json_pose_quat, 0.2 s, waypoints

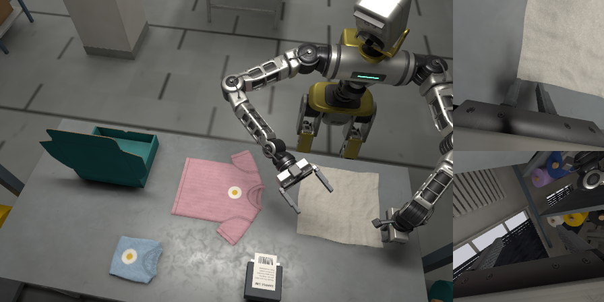R 587 -177 304, 77 64 -5, -61 76 22, 110. L 575 134 68, 0 0 -100, -100 2 0, 32. Base. Camera 1023 -381 1207, -53 -8 -84, -15 99 0
{"right": {"position": [0.587, -0.177, 0.304], "rotation": [0.619, -0.170, 0.705, 0.303], "gripper": 0.110}, "left": {"position": [0.575, 0.134, 0.068], "rotation": [0.002, 0.700, -0.714, 0.001], "gripper": 0.032}, "base": [0.000, 0.000, 0.000]}

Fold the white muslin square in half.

{"right": {"position": [0.611, -0.162, 0.238], "rotation": [0.490, -0.051, 0.812, 0.313]}, "left": {"position": [0.575, 0.134, 0.067]}}
